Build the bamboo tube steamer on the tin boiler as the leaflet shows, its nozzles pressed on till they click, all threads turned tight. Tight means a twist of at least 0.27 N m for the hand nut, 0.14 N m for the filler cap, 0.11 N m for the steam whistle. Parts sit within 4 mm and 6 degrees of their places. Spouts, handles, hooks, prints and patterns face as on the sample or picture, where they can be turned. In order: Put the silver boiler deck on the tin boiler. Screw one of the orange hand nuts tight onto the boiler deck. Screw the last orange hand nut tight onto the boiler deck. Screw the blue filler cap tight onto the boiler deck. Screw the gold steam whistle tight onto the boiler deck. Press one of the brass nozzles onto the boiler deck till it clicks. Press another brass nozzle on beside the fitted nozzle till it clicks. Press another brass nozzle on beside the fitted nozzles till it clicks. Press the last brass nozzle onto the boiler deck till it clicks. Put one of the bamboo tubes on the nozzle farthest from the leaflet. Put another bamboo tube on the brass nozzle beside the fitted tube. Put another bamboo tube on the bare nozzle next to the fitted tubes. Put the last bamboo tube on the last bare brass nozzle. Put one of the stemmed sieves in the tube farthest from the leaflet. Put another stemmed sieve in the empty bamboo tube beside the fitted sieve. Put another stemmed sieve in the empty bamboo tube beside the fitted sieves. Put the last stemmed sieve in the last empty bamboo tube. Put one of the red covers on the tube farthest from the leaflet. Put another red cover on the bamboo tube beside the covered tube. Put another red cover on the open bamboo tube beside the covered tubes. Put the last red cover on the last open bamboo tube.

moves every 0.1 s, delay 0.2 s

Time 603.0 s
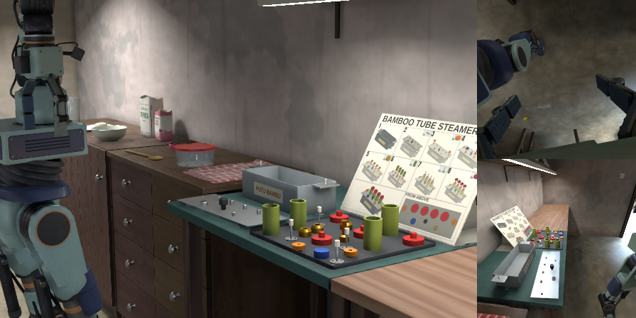C510 R397551621500600500567500426138e375429689

hold
R500503500
R500509500e500509500
R500517500e500518500
R500523500e500522499
R500526500e500522497
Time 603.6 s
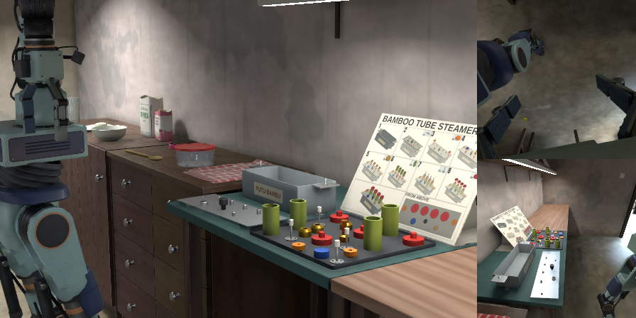C510 R397554621500600500567500426138e376430688

R500523500e500521499
R500519500e500520501
R500515500e500520504
R500507500e500513505
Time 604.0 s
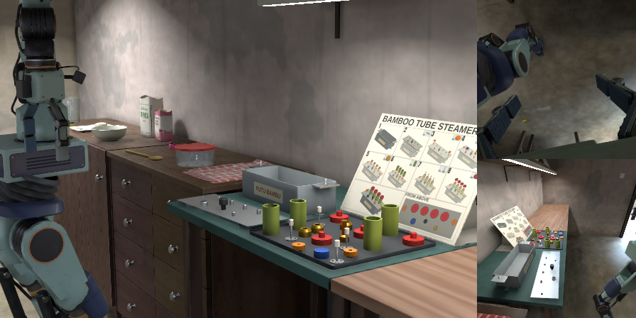C510 R397565621500600500567500426138e376439687

hold
hold
hold
hold
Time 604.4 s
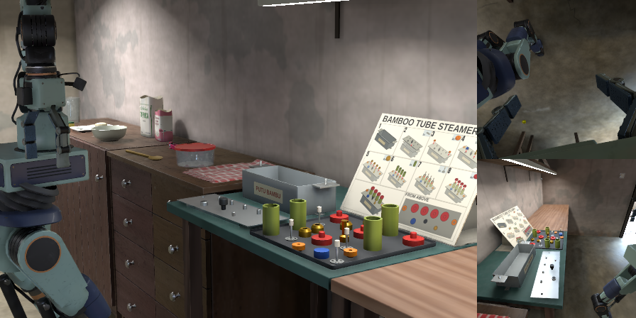C510 R397567621500600500567500426138e375445689

hold
B501498499
B503494498
B505489497
B507484495
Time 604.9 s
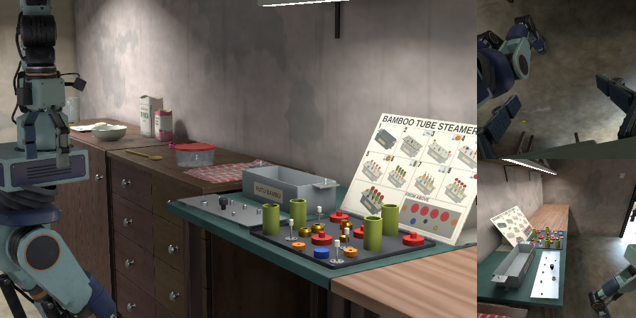C510 R397567620500600500567500425138e376445689

B510480493
B512477492
B513474491
B514470490
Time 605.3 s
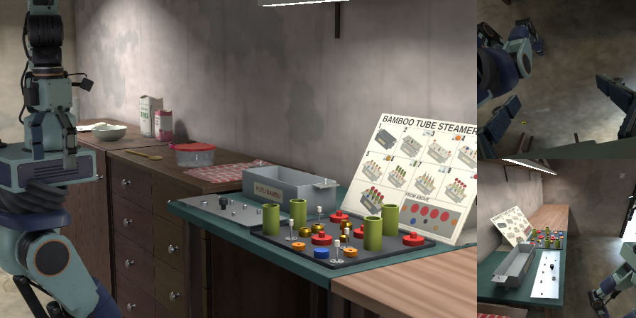C510 R402567617500600500566500424138e382445686

B515467489
B516465489
B517464488
B517463487
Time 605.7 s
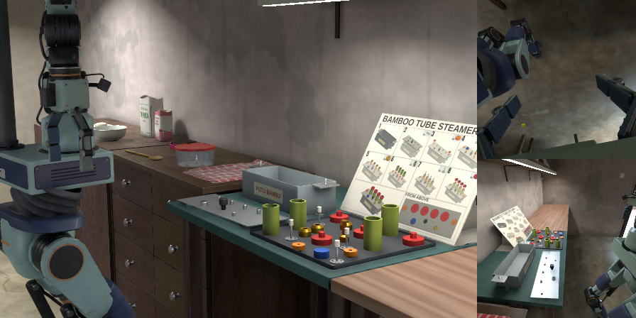C510 R413567610500600500563500423138e395445680

B517463487
B517463488
B517465489
B516467489
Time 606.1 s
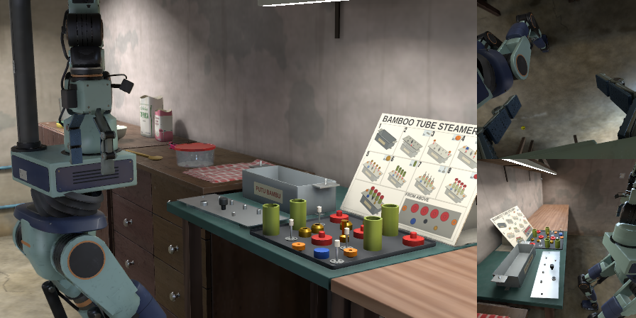C510 R426567601500600500560500420138e411445671

B515469489
B514470490
B513473491
B511477492
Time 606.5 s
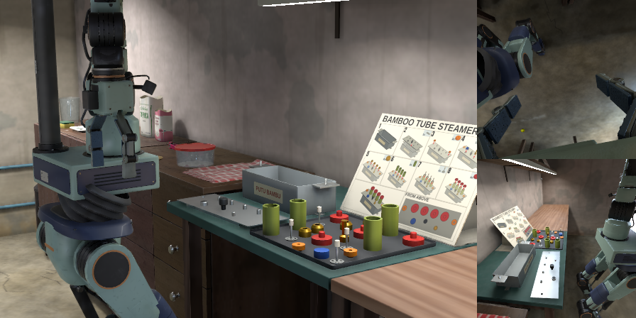C510 R439567593500600500557500418138e425445663

B509481493
B507485495
B505490497
B503494498
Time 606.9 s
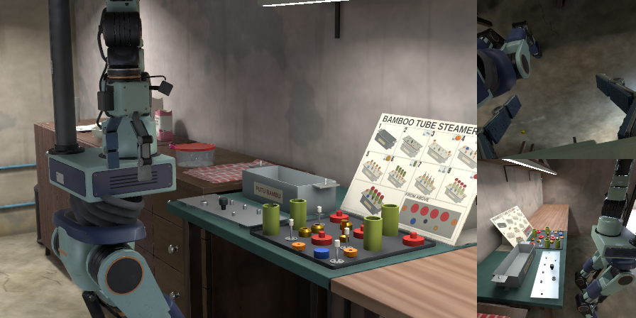C510 R447567586500600500555500417138e436445657

hold
hold
hold
hold
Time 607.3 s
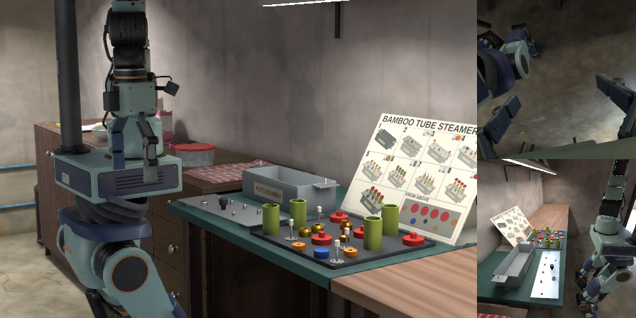C510 R449567584500600500555500416138e438445655

hold
R513499503500500500460
R527499506500500500460
R540499510500499500460
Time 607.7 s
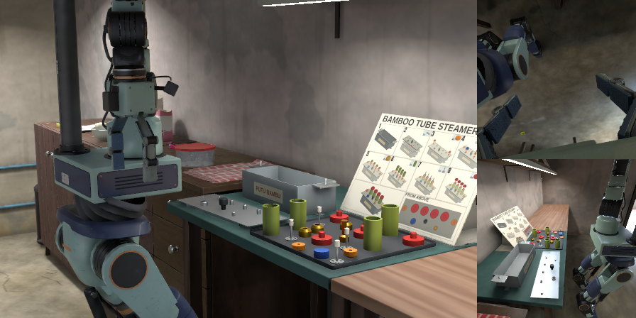C510 R450567585500600500555500416138e438445655

R548499512500498500460
R552499515500497500460
R553499516500496500460
R551499518500495499460
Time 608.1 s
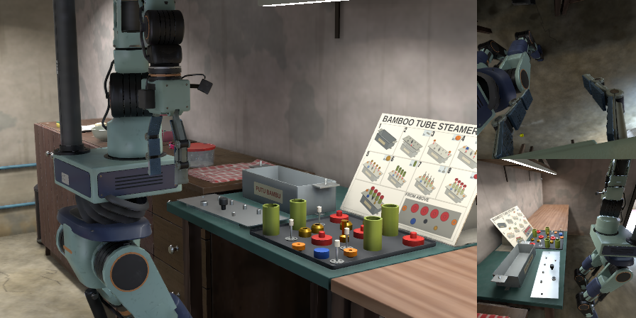C510 R468567589500600500556500417093e440445656

R551499520500495499472
R550498523500495499500
R550499525501494499500
R548499527501493499500
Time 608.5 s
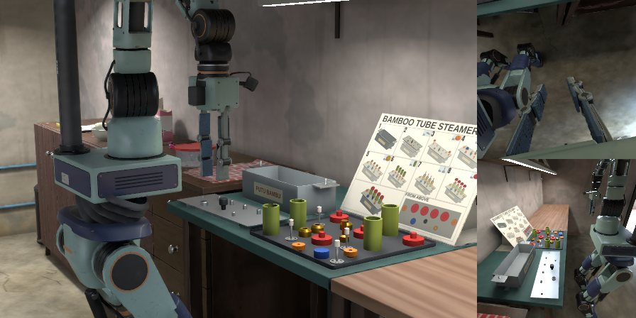C510 R491566598499600499562500422044e444445654

R545499530500493499500
R542498534500494499500
R539498537500494499500e511503494
R537498540501494499500
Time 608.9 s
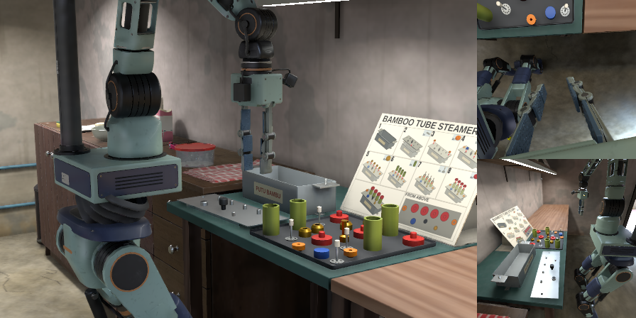C510 R512566611500600499569500428044e449446651

R534499543501494499500
R529499547500493500500
R524498550500494500500
R517498551501494499500
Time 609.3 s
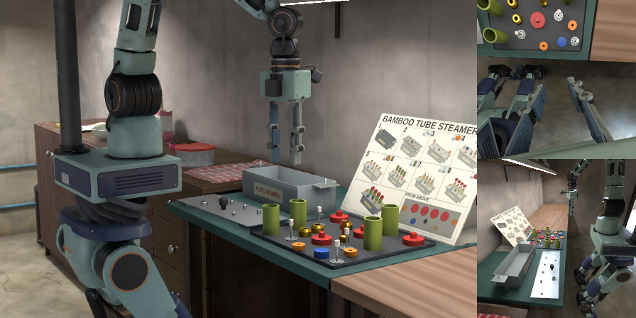C510 R527565630500600500576500435044e454447650

R513499553501494499500
R508499554500494500500
R504499554501494500500
R499498554501494499500
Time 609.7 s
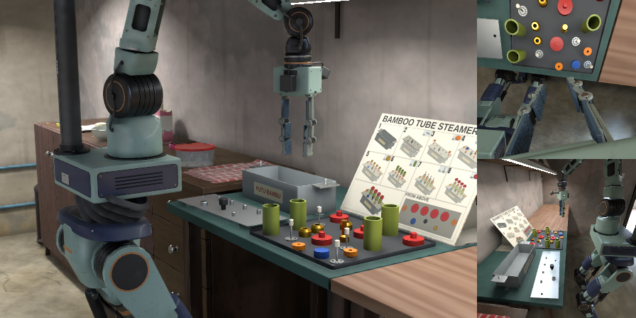C510 R534564653500600500582500442044e459448653

R495498553501495499500
R491499555501496500500
R489500552500497500500
R487504548500497500500e505501506
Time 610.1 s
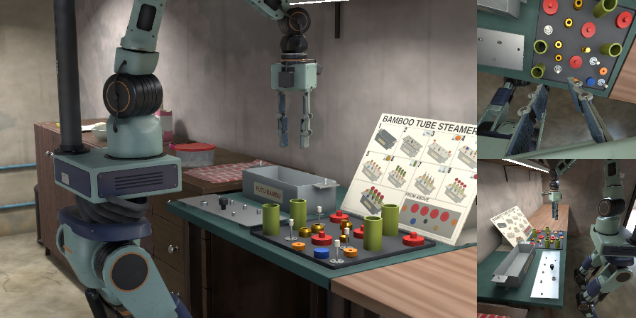C510 R533564678500600500586500449044e460448658

R487509542
R492513527
R496514513
R499509504
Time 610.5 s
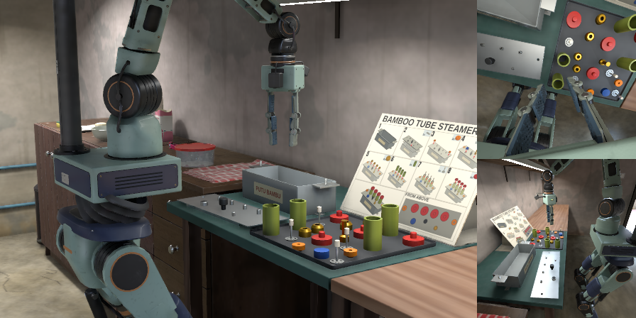C510 R527566698500600499588499452044e462448661

hold
R500500499
hold
hold
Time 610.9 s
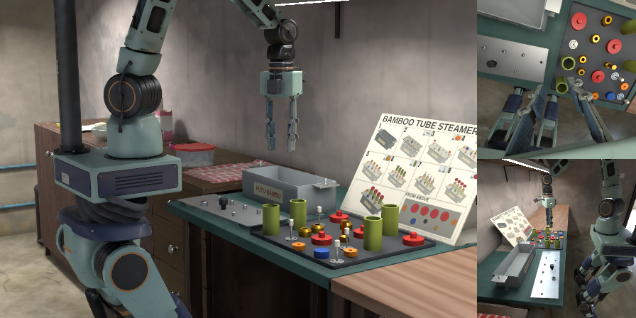C510 R527569700500600500588500452044e465449661

hold
R499504511500499500500
R498509523500497500500
R496515535500491500500
R492519541501484500500
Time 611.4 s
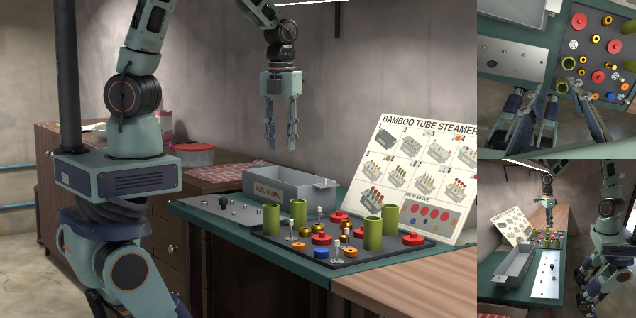C510 R527570701500600500588500452044e466449661

R487521543501477500500
R482521541501474500500
R476522539501472500500
R471522535501471500500e519512514
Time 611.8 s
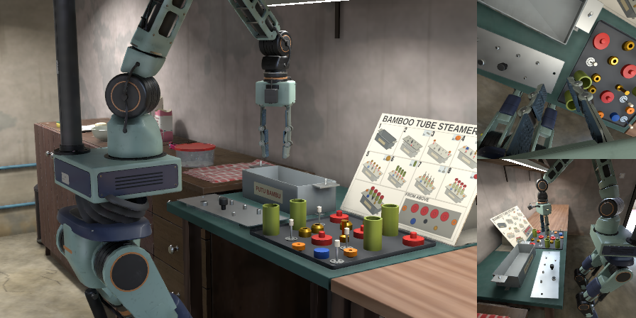C510 R523578718500600500596500473044e477454665

R467521530501471500500e515510514
R463521525500472500500e511509516
R460521521501473500500e508508518
R457522517501474500500e507507519
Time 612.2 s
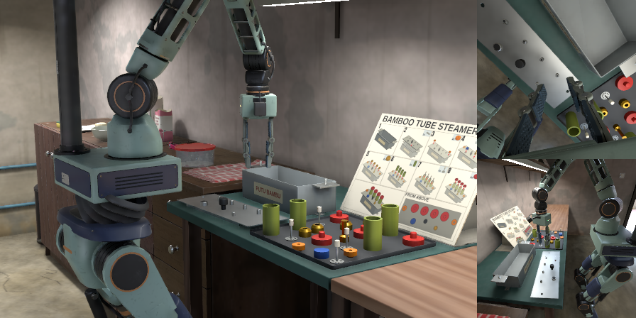C510 R510588734499600500598501518044e485459672

R462522512501480500500e506507521
R469523508500488501500e505508522
R481521504500494501500e505508518
R491516502e504507512
